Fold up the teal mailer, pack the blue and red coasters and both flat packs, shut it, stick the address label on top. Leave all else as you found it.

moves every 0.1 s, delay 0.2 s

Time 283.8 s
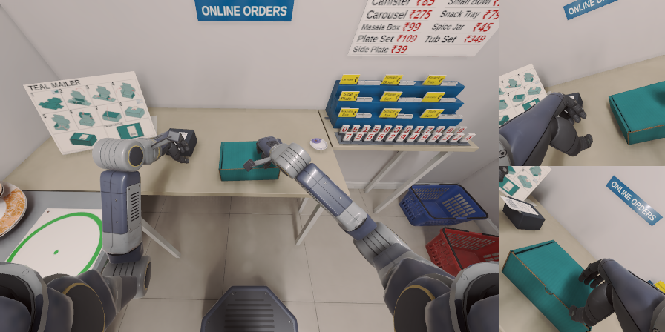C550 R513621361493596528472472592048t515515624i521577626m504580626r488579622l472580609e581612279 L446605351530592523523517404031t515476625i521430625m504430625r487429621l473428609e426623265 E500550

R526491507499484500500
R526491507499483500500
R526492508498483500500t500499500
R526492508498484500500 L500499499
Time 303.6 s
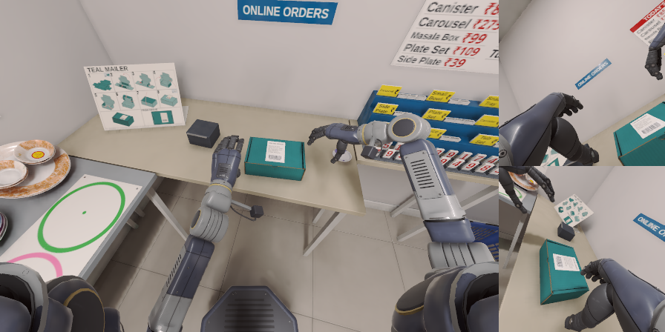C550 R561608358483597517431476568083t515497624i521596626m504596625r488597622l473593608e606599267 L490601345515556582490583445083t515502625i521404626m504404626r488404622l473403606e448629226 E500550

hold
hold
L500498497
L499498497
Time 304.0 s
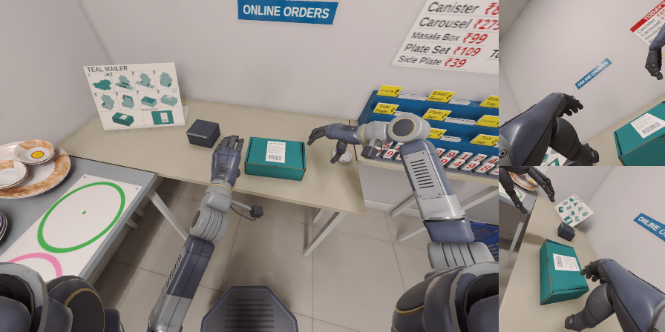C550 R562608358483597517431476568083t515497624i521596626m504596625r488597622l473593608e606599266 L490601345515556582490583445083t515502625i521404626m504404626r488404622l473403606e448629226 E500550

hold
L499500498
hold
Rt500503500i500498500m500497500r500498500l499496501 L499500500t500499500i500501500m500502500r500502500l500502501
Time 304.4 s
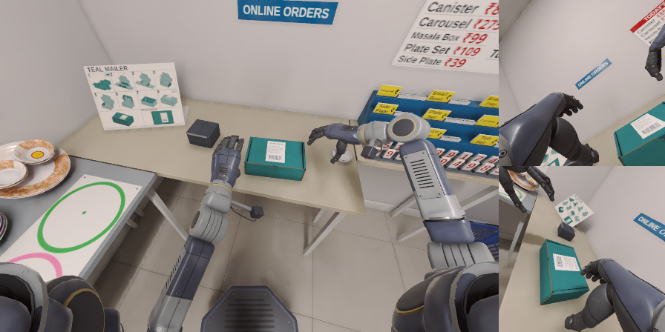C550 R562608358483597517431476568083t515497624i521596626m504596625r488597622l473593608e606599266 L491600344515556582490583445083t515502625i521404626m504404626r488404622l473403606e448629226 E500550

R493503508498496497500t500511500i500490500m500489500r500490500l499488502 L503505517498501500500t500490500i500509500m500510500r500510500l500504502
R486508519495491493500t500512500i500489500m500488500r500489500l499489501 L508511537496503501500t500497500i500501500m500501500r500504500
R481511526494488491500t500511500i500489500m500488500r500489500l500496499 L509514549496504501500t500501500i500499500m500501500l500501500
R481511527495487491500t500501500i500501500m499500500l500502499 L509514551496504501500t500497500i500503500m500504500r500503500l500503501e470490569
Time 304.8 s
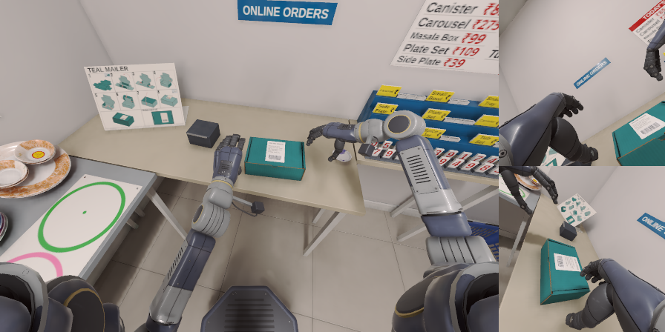C550 R560609361485598514427480565069t515504625i521589626m504589625r488590622l473584610e606598270 L492602350515558580489582443072t515497625i521410626m504410626r488410622l473406608e446630232 E500550

R482510525495487491500t500509500i500496500m500498500r500494500l500500499 L510512549496504501500t500497500i500503500m500504500l500505501e477484564
R483510523495488491500t500503500m500495500r500495500l500498500 L510511547496504501500i500503500m500505500
R483510523495488491500t500504500m500495500r500497500 L511512545496504500500t500497500i500503500
R483510524495488491500m500499500 L510514543496504500500
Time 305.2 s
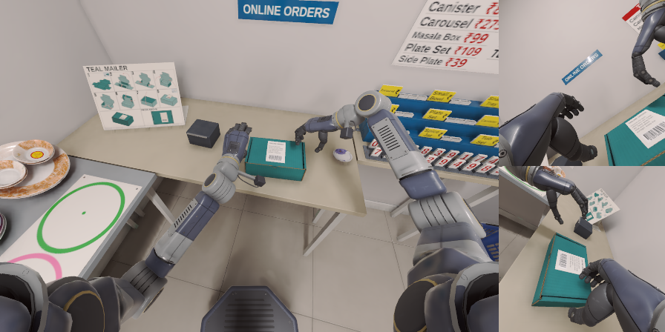C550 R554614370496600504415494553058t515511625i521585626m504584625r488581622l473582609e601587286 L496608369518563576485578439069t515495625i521411626m504412626r488413622l473410609e434626260 E500550

R482512521496491493500t501513498i500493499m500498499 L506519528
R482514516498495496500t500502500i500498500m500499500 L501524509499501500500t500497500i500500499m500501500
R484515510500498498500t500498500i500499500 L501523498t500501500m500500499
R487515506 L500516497t500498500i500501500m500501500
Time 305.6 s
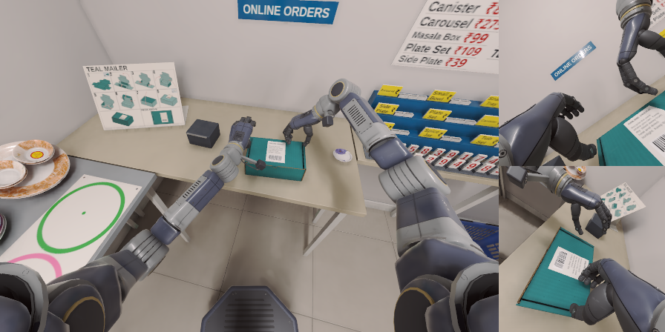C550 R545621382509600496407510536041t515521624i521577625m504578625r488579622l473580609e586577302 L500617387521567571481574436064t515493625i521413626m504414626r488414622l473412609e432619276 E500550

R492515503 L501510497t500500499m500499500
R497514501500500500500 L500508499
R500510501 Lt501507500
L500504501t501509501
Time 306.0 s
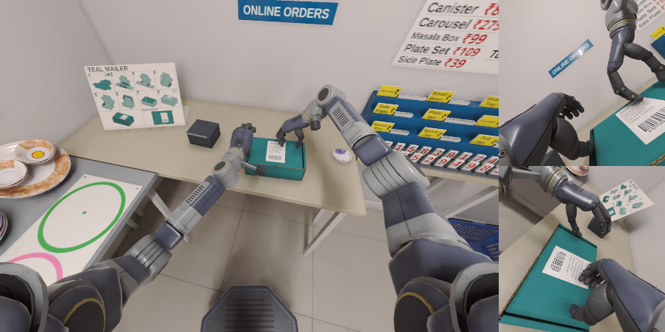C550 R541627385510599497407510535046t515516624i521577625m504578625r488579622l473580609e579577307 L501622387522567571481574436056t514486624i521414626m504415626r488414622l473412609e435621275 E500550

Ri500503500 Lt501511501
Lt501512500
R501507500i499504501 Lt501513500
R494507501m499503501 Lt501514500
R484507502m499504502 Lt501515500
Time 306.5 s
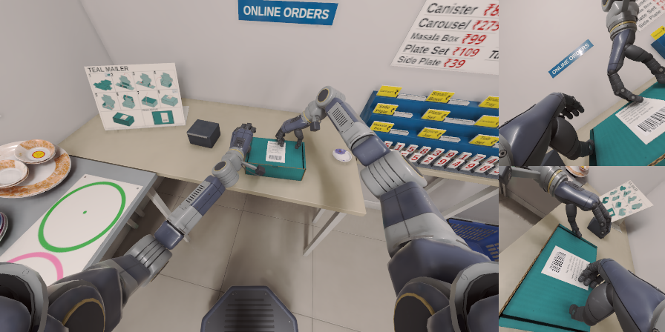C550 R540627386509600497407509535045t515516624i521576625m504576624r488579622l473580609e578578308 L501622388522567571481574436057t515486624i521414626m504414625r488414622l473412609e435621275 E500550

R478506503i500508501 Lt501516499
R475506503i500511501m500507502e486496505 Lt502516499
R478506498i500512501 Lt502517499
R484506491i500513502m500509503 Lt502517499
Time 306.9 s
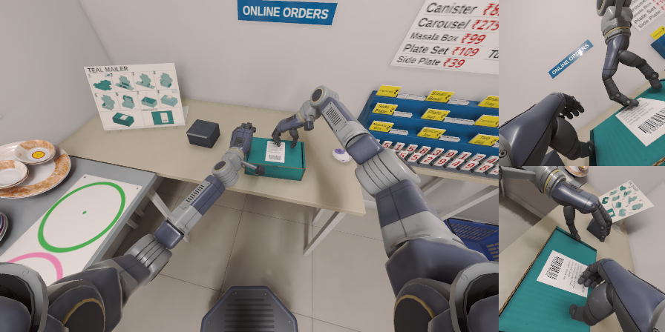C550 R535627387509600497407509535041t515516624i520571624m504574624r488579622l473580609e574577309 L500622388521567571481574436058t514487624i521414626m504414625r488414622l473412609e434621276 E500550

R492507484i501512502 Lt502518499
R498507480m500507502
R508508483 Lt502518499
R519508489i502503500m501503501
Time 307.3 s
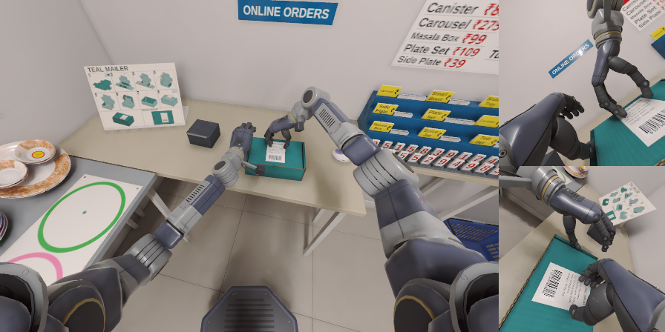C550 R528627385509600498407509536048t515516624i520579626m503578626r488579622l473580609e575578308 L501622388522567571481575436059t515488624i521414626m504414625r488414622l473412609e435621275 E500550

R525508492i502498500 Lt502519498
R527508493i501496499m501495501
R522508489i499494499m500492501 Lt500518498
R514508484i499494499m500490500
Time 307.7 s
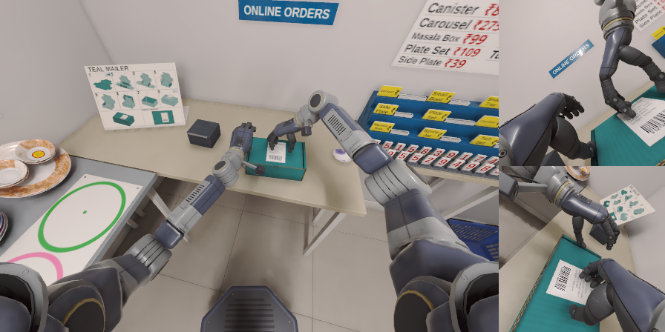C550 R534627380508600498407508535055t515516624i522585626m504587626r488579622l473580609e582582304 L501622388522567571481575436059t517489624i521414626m504414625r488414622l473412609e435621275 E500550

R504508482m500490500e511505491 Lt500517498
R496507483i500498500m501492500
R487506489m501495501
R480506496 Lt501516498
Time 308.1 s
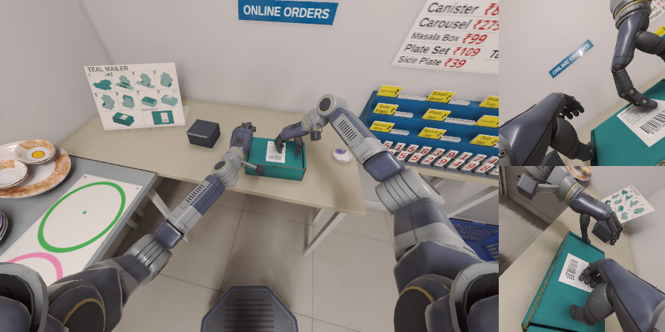C550 R538627376508600498407508535049t515516624i521579625m504581625r488579622l473580609e588584300 L501622388522567571481575436060t516489624i521414626m504414625r488414622l473412609e435621275 E500550

R476505500m500502501 Lt502515498
R475505501i501506501m500506501 Lt503514498
R481505494i500508502m500508502 Lt503516499
R489505484i500510502m500509502 Lt503514499
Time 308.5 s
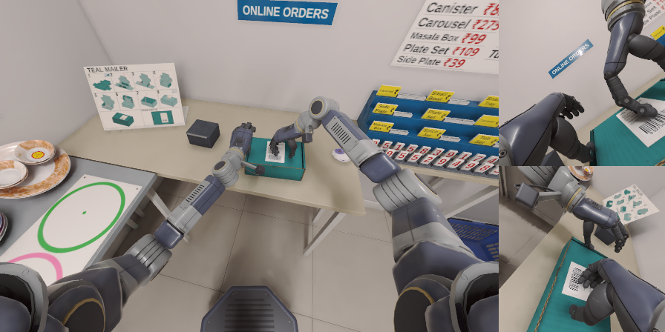C550 R531628374509600497407510535040t515516624i521572624m504570624r488579622l473580609e585585301 L500622388521567571481575436060t515489622i521414626m504414625r488414622l473412609e434621275 E500550

R498505481i501510502m500508502 Lt502516499
R507506482i501509501m500507501e512506490 Lt502514499
R515506486e513503490 Lt502516499
R521506490e512503491 Lt502514499
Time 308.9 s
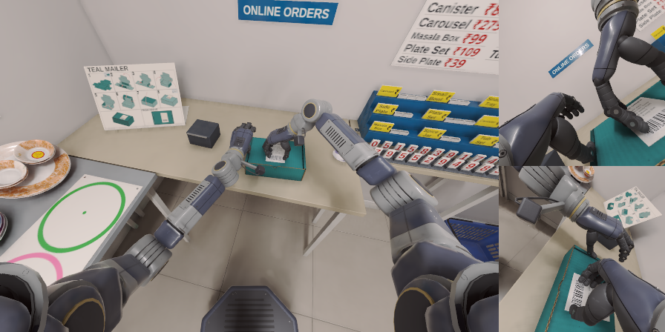C550 R526627369509600498407509536046t515516624i520578626m504577626r488579622l473580609e586587299 L500622388521567571481574436060t516490622i521414626m504414625r488414622l473412609e435621275 E500550

R525506493i501496499m500499500e511503491 Lt501516499
R527506494i501494499e510502492 Lt501514499
R519506496i500493499m500496500 Lt500516499
R509506498m499495501 Lt501514499
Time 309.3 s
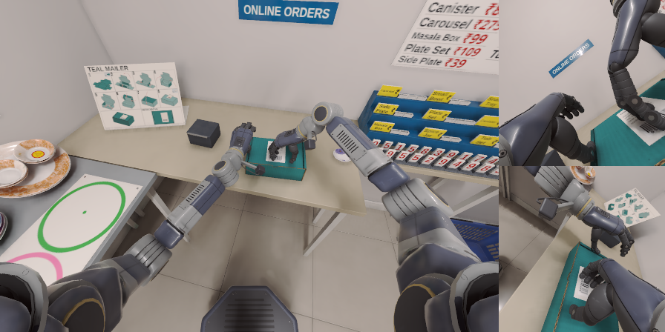C550 R533627366508600498407509535053t515516624i521585626m504583626r488579622l473580609e592588295 L501622388522567571481575436060t516489622i521414626m504414625r488414622l473412609e435621275 E500550

Lt500516499
Rm499494501 Lt500514499
R504504498m500494501 Lt500516499
R506495497 Lt500514499
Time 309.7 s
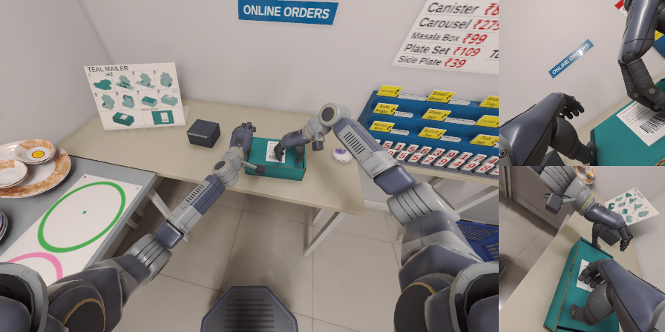C550 R537627365508600498407509535049t515516624i521578625m504581625r488579622l473580609e593588294 L501622388522567571481575436061t516490622i521414626m504414625r488414622l473412609e435621275 E500550

R508483497t500497500i500503500m500500501r500503500l500503500 Lt500516499
R516475496501504502500t500488500i500511500m500512500r500512500l500509500 L500497499t500514499
R526478494504509506500t500482500i500517500m500517500r500517500l500514498 L499487498t501519499i500495500m500495500r500495500l500495499
R534482493506512509500t500486500m500516499e523508472 L495481491t501519499i500490500m500490500r500490500l500491497
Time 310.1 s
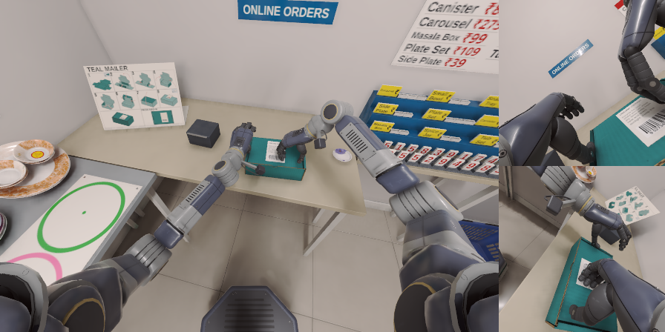C550 R539626364510599497407510535046t515516624i521578625m504576626r488579622l473581609e594586293 L501622387522567571481574436061t515490622i521414626m504414625r488414622l473412609e434621275 E500550

R537483492506512510500l500506498 L490478482t500507501
R538483492506513510500 L484479472t499495503l500497499
R537484492506513510500 L479482465l499498500e488510472
R537485493506513509500 L477484462e487510468
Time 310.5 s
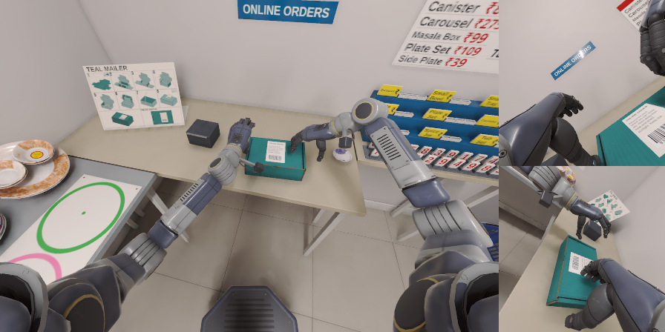C550 R553616362497600504413496550082t515498624i522595625m504595625r488596622l473595607e603590281 L498615383521567571481574436089t516510621i521406626m504406626r488405622l473405606e430620274 E500550

R537486494506513509500 L477484461e479503472
R524490495504509506500 L477484462e471497477
R508496498 L477486463e468493479
R499500500500500500500 L484492475e476494487
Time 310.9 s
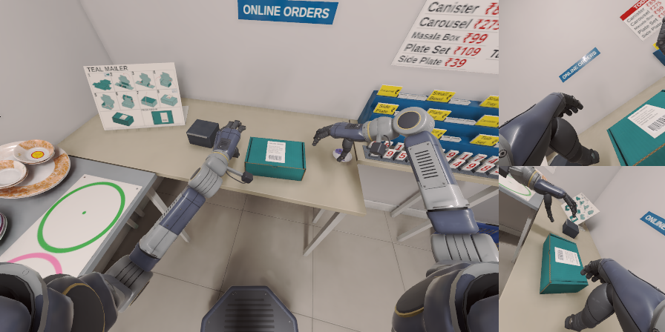C550 R570609360484598515427478565083t515498624i522596625m504596625r488596622l473596607e608596268 L489607368522567571481574436083t515503624i521405626m504404625r488404622l472404607e423624261 E500550

L493498490
R499500499 L499500498
hold
hold
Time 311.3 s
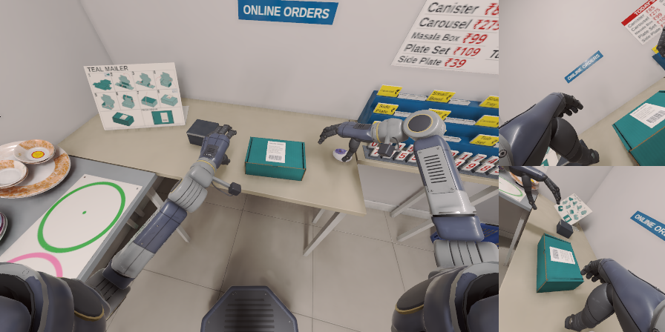C550 R572608360483597517430476567083t515498624i521596625m504596625r488596622l473596607e608597267 L483603357522567571481574436083t515503624i521405626m504404625r488404622l472404607e415622255 E500550

hold
hold
R498499499
hold
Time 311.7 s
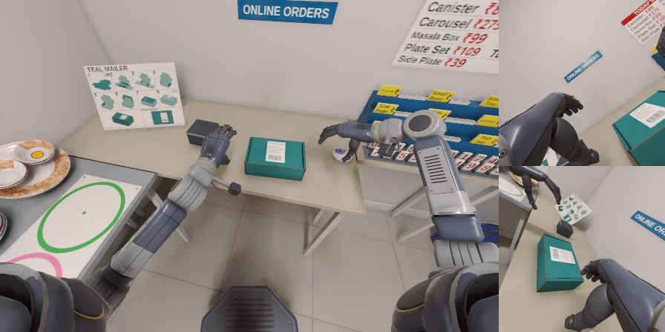C550 R572608360483597517430476567083t515498624i521596625m504596625r488596622l473596607e608597266 L483603357521567571481574436083t515503624i521405626m504404625r488404622l472404607e414622255 E500550

L499500499
hold
hold
hold
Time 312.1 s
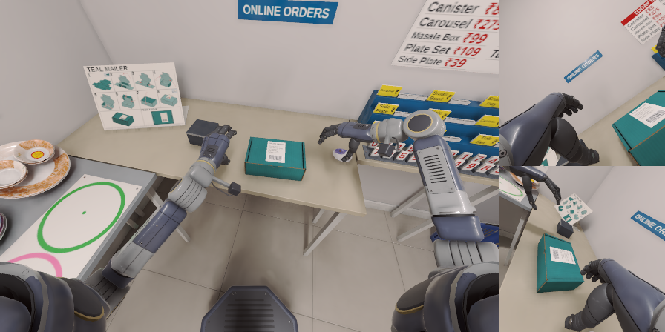C550 R572608360483597517430476567083t515498624i521596625m504596625r488596622l473596607e608597266 L483603357521567571481574436083t515503624i521405626m504404625r488404622l472404607e414622255 E500550

hold
hold
hold
hold
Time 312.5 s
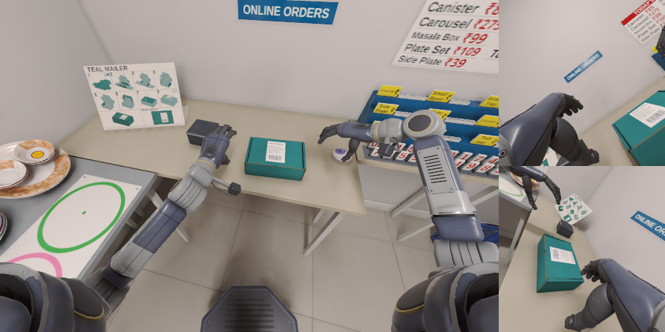C550 R572608360483597517430476567083t515498624i521596625m504596625r488596622l473596607e608597266 L483603357521567571481574436083t515503624i521405626m504404625r488404622l472404607e414622255 E500550

done
